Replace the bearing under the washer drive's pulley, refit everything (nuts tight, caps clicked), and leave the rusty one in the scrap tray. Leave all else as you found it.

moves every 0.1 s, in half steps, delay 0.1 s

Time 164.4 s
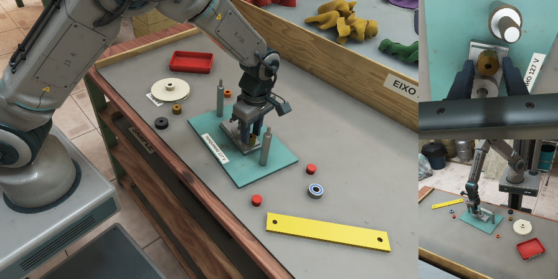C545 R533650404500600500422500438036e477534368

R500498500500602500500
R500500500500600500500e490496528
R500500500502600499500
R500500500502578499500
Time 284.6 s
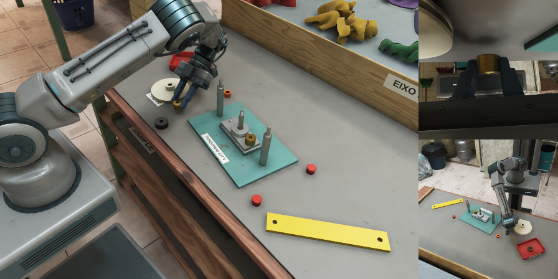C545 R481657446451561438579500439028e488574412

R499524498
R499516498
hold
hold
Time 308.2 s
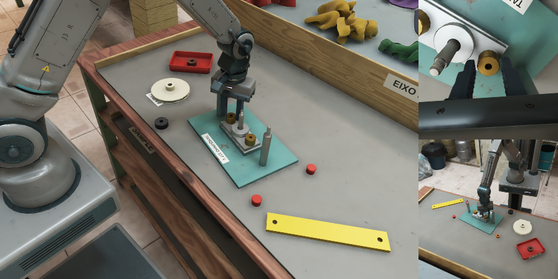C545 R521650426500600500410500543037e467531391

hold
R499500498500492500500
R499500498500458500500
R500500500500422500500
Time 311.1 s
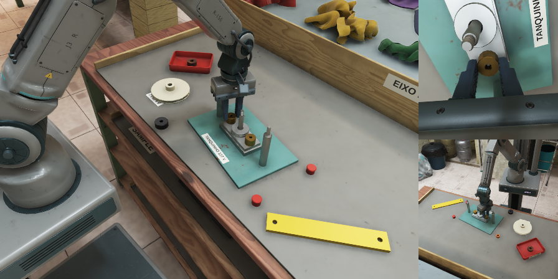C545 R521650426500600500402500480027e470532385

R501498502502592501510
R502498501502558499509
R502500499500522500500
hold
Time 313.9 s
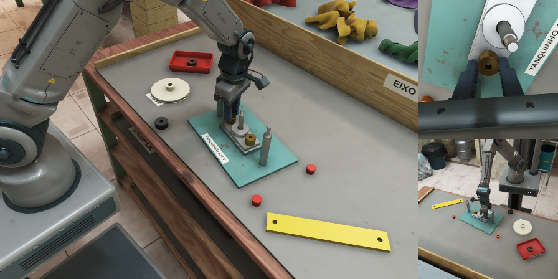C545 R521650426500600500434500424027e474534379

R500500500500600500500
R501500502500600500500
R501500502500600500500e485496525
R501500502501600502500
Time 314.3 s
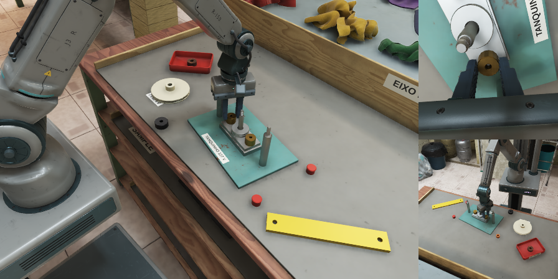C545 R521650426500600500401500489027e470532386

R501500502500594500500
R502500501500560500500
hold
hold
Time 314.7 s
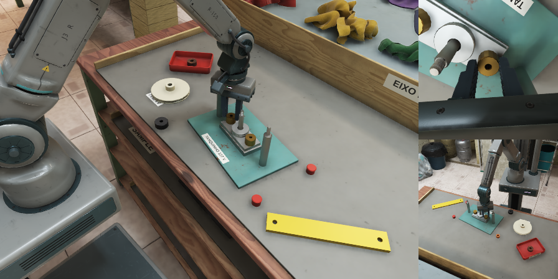C545 R521650426500600499410500543027e467532391

hold
R502498501502500499510
R502498501502500499509
R500500500
hold
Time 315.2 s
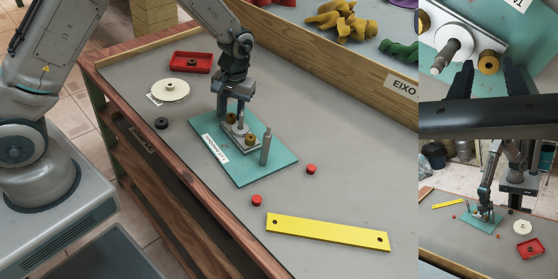C545 R521650426500600500410500543036e467531391

hold
R500502500
R500502500500476500500
R500502500500436500500
R500500500500410500500e518504470
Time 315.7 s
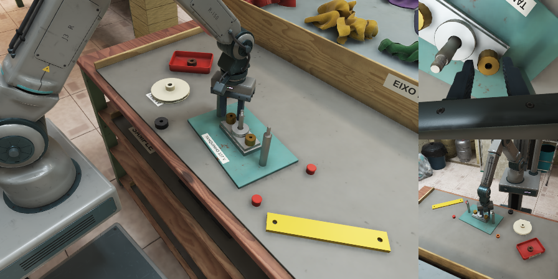C545 R521650426500600500403500523036e468532389

R500500500500402500500
R500500500500400500500
R500500500498400501500
R500498500500400500500e520508467
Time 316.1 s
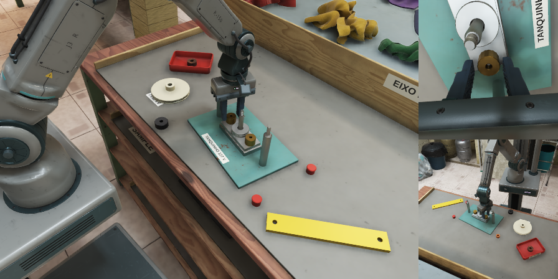C545 R521650426500600500409500459036e471533385

R500498500500400500500
R499500498499400498500
R500500500500400500500e520512469
R500500500500422500500
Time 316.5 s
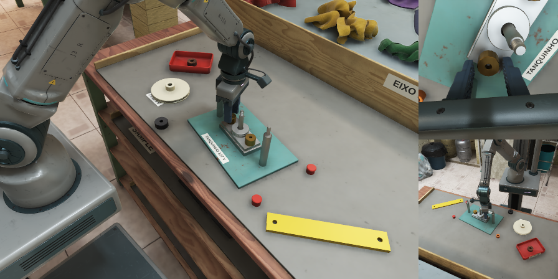C545 R521650426500600500461500408036e474534378

R502500499500462500500
R499500502500490500500
hold
R499500498500500500489
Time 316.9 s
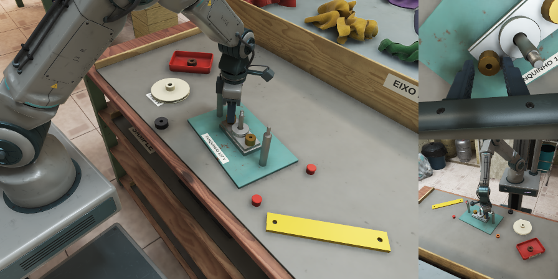C545 R521650426500600500486500401036e477535375

hold
hold
hold
R500500500500524500500
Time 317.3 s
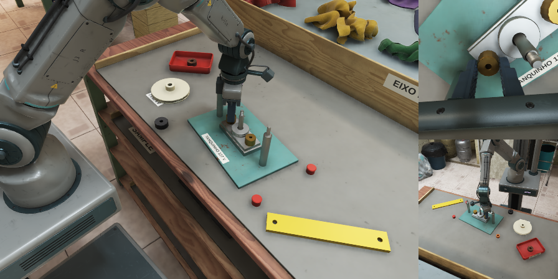C545 R521650426500600500486500401028e477535375

R500500500500564500496
R500500500500590500500e486492523
R500500500500598500500
R500500500500600500500
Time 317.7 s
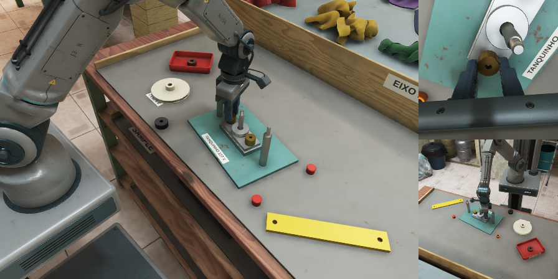C545 R521650426500600500434500425028e474534380

R500500500500600500500
R500500500500600500500
R501500502500600500500e485494525
R501500502500600500500
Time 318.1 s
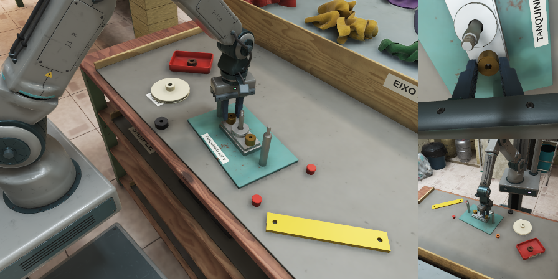C545 R521650426500600500402500480028e470532385

R501500502502600499500
R502500501502578499510
R502500501500538500508
R502500501500510500500
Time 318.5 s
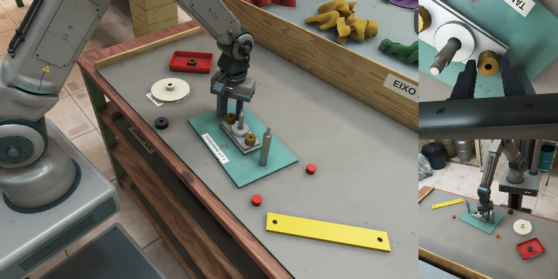C545 R521650426501600500409500541038e467532391

hold
R498500499500478500500
R498500499500438500500
R500500500500408500500e518504468
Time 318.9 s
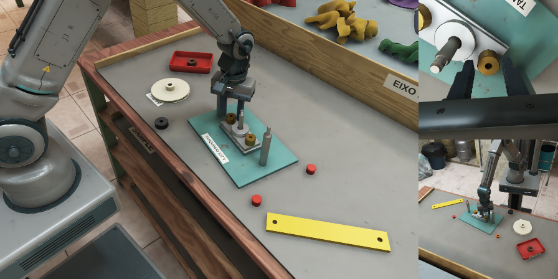C545 R521650426500600500403500523036e468532390

R500500500500400500500
R500500500500400500500
R500500500500400500500
R500500500500400500500e520508469
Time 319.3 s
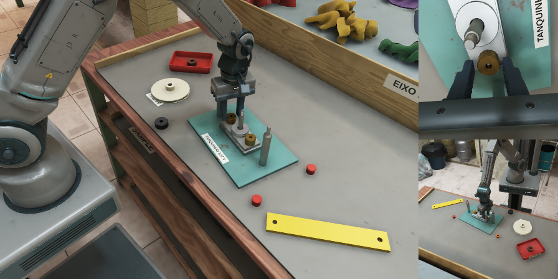C545 R521650426500600500413500451036e472533383

R500500500500400500500
R500500500500400500500
R500500500500400500500e520512467
R500498500499422498500
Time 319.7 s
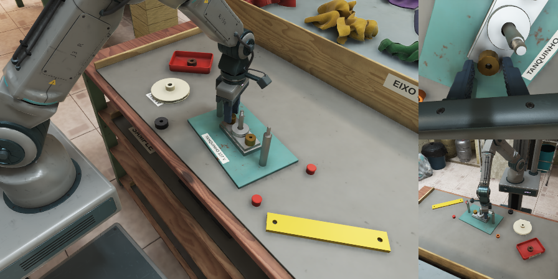C545 R521650426500600500469500405036e476535376

R500500500500462500500
R498500501500490500500
hold
R501498498500500500490
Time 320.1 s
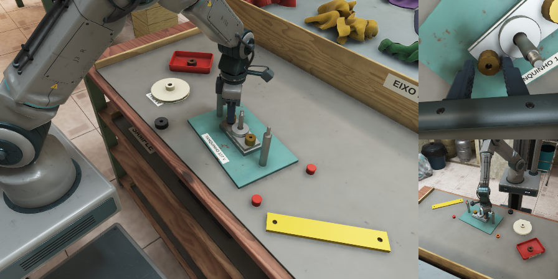C545 R521650426500600500486500401036e477536375

R500500500
hold
R500500500500502500496
R500500500500524500500
R500500500500562500500
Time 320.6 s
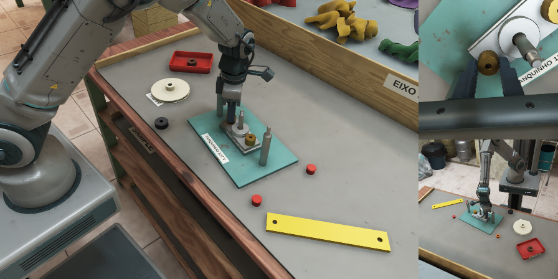C545 R521650426500600500484500401028e476535375

R500500500500590500500e486492525
R500500500500600500500
R500500500500600500500
R500500500500600500500
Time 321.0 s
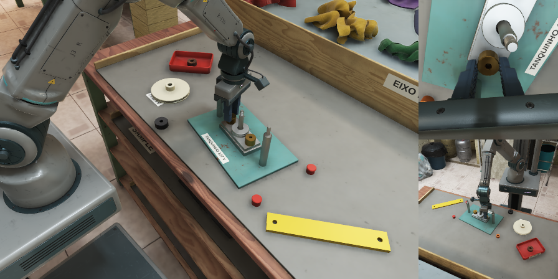C545 R521650426500600500434500425028e474534380

R500500500501600502500
R500500500501600502500e487496527
R500500500500600500500
R500500500500600500500
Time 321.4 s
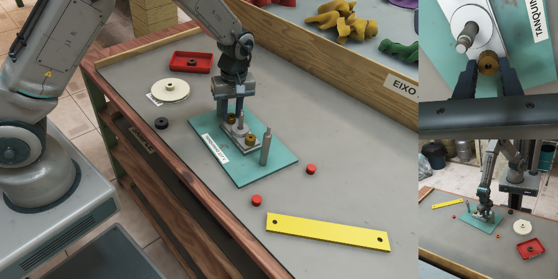C545 R521650426500600500400500499028e469532388

R501500502501578502500
R502500501501538502500
hold
R502500501500500500500
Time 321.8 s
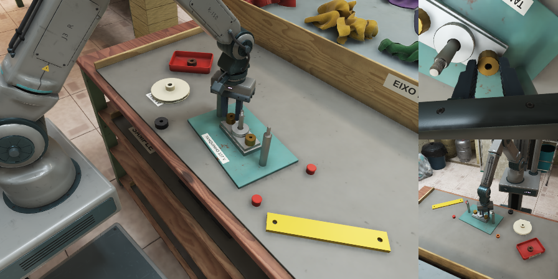C545 R521650426500600500410500543028e467532391

hold
hold
R502500501502498499510
R502500501502498499509
